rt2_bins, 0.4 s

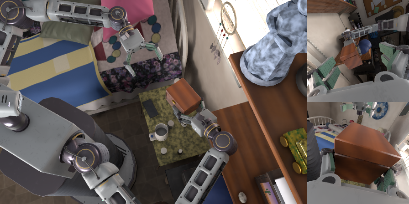R 405 -465 85, 42 84 -34, 89 -45 0, 85. L 440 -278 184, -49 -85 -21, -85 52 -12, 112. Camera 48 -544 1013, 31 20 -93, 48 -88 -3

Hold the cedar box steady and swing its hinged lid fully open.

0 132 146 129 128 128 141 119 140 97 112 107 165 151 0
